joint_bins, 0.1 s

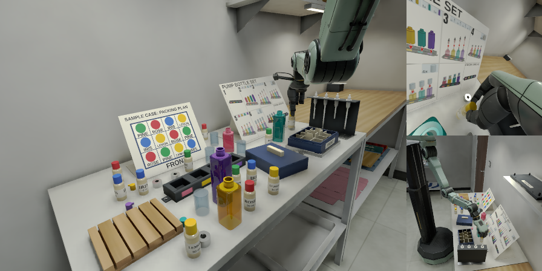R joints 31 31 64 -4 -58 7, 694 -365 119, 0 -1 -100, 80 -61 1, 7, tips 19 37 148, 21 74 150, 8 52 80, -13 49 72. Torso joints 786. Base. Camera -135 324 378, 91 -26 -33, -30 -95 -7

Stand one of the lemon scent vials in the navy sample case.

133 122 145 131 116 122 0 128 128 128 128 128 128 128 128 127 128 128 127 128 128 128 128
